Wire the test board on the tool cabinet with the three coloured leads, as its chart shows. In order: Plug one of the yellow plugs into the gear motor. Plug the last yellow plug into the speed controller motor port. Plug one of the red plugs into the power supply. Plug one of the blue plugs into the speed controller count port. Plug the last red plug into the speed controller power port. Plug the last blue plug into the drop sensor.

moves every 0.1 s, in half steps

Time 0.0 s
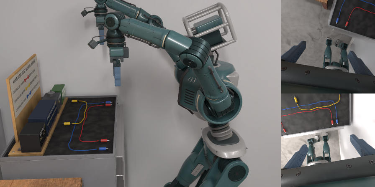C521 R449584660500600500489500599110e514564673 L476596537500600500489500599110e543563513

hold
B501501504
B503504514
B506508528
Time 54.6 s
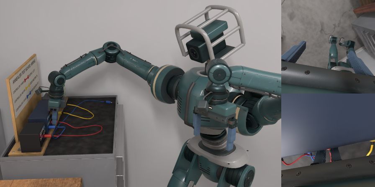C521 R397666595487599499496501600013e462592640 L551621465500600500435500576110e624583462

hold
hold
hold
hold
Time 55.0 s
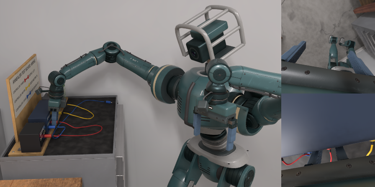C521 R397666595487599499496501600031e462592640 L552621465500600500435500576110e625583462

Re503486491
Re505476483
R501494499
R506482500500496500500e510484498
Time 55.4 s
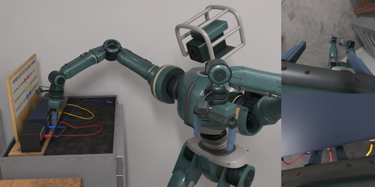C521 R397666595487599499496501600031e463589638 L552621465500600500435500576110e625583462

R513464504500488500500e516482515
R526442519500472500500e528484540
R541436538500454500500
R551458565500436500500
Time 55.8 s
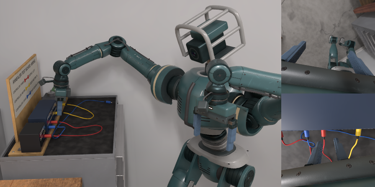C521 R404654601487599495471501596031e469586646 L552621465500600500435500576110e624583462

R555484582503428500500
R552500585503430500500e547560599
R549504576501434499500e550534572
R550504575501434499500e560496551
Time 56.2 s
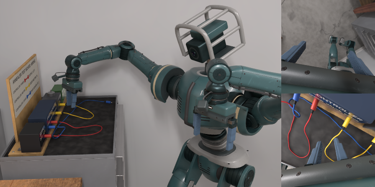C521 R414654617490599489429501570031e479596666 L551621465500600500435500576110e625583462

R555504585503428497500e569480543
R559502594501424499500e573482542
R562504600501420499500e575488540
R564504601503418500500e573500539
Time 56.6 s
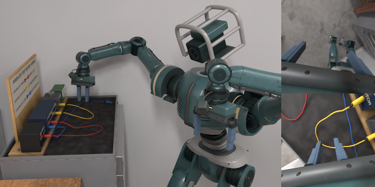C521 R426654636497599486402500521031e494592675 L551620465500600500435500576110e625583462

R564504601503416500500
R564504601501416499500
R564502601503418497500
R564502601501418499500
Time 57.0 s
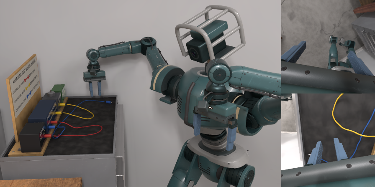C521 R440655657505599487407500462031e508594682 L552621465500600500435500576110e625583462

R563502603501416499500
R560510597501416499500
R551530581501416499500
R537544560500424500500
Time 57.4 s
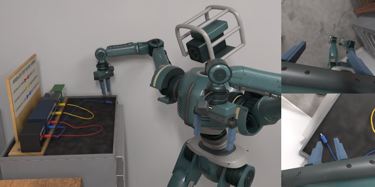C521 R451659676512599492445500417031e519597685 L552621465500600500435500576110e625583462

R519544532500446500500
R506532511500470500500
R499518501
hold
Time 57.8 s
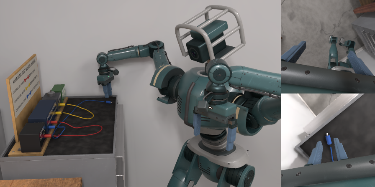C521 R452665678513599494462499408031e520600686 L551621465500600500435500576110e625583462

R500500500
hold
R500504500
R497514500
R496528502500498500500
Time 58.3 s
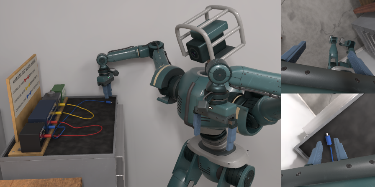C521 R452667678513599494462500408031e520600686 L552621465500600500435500576110e625583462

R496540502
R497544500
R500536500501500501500
R500524500
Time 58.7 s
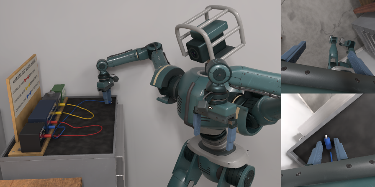C521 R452675679513599495462500407031e518602686 L551621465500600500435500576110e625583462

hold
hold
hold
R500502500500500500470
R500500500
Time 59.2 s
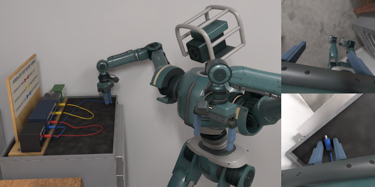C521 R452675679512599495462500407022e518602686 L552621465500600500435500576110e625583462

hold
hold
hold
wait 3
R499486499500502500500
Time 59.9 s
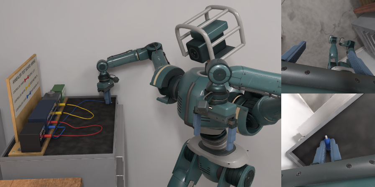C521 R452675679512599495462500407013e518602686 L552621465500600500435500576110e625583462

R498468496500508500500
R494442492500524500500
R485424486500542500500
R468432484500562500500
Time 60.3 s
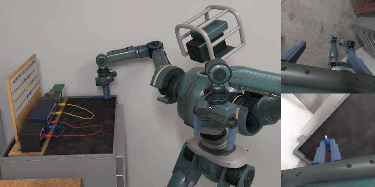C521 R450664677511599493448500415013e519599686 L552621465500600500435500576110e625583462

R456454483499576499500e469482490
R446476485499584499500e461484488
R442490486500586500500
R440498491500588500500
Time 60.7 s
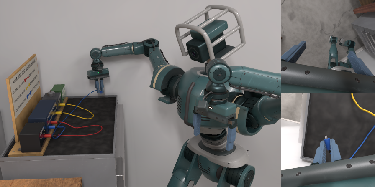C521 R440658674506599487409501458013e512596683 L551621465500600500435500576110e625583462

R440500496501588501500
R441502499499586501500
R441502499499586501500
R441502499500586500500
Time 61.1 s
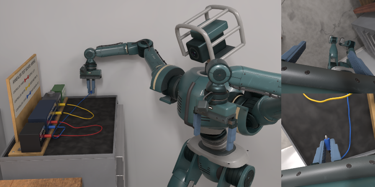C521 R427658673498599485402500519013e504597681 L552621465500600500435500576110e625583462

R441502499501588501500e461494483
R441502502501588501500e463494481
R439502503499586501500e460500481
R439504503499586501500
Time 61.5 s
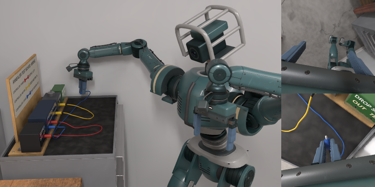C521 R415659673490599490432501573013e496596678 L552621465500600500435500576110e625583462

R439508503500586500500
R439520503501582501500
R439530503500572503500
R452534504500550503500
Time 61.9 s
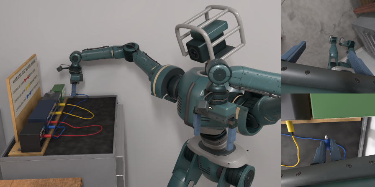C521 R402663674486599497483501599013e485601673 L552621465500600500435500576110e625583462

R470528502499528501500
R486516500500512500500
hold
hold
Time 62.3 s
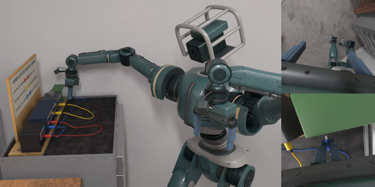C521 R398667674486599499497501600013e481605672 L552621465500600500435500576110e625583462

hold
R494498503
R489498506
R485500505
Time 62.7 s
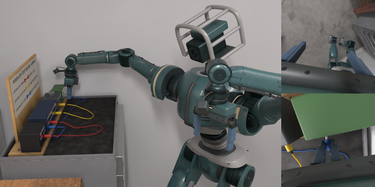C521 R397666675486599499496501600013e480607671 L552621465500600500435500576110e625583462

R483500501
R480498498
R482500499e481520488
R476498499500500503500e481514485
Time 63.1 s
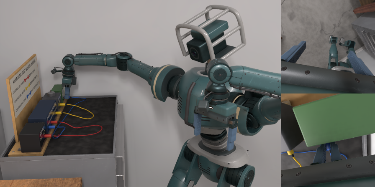C521 R395667675488599499496501600013e476612669 L552620465499600500435500576110e625583462

R469498498
R466498498
R466498495
R469498495
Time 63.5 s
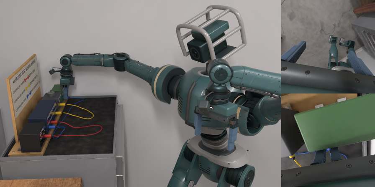C521 R393667675489599499497501600013e473611665 L552620465499600500436500576110e625583462

R474498498
R483498501
R492498500
R494498500
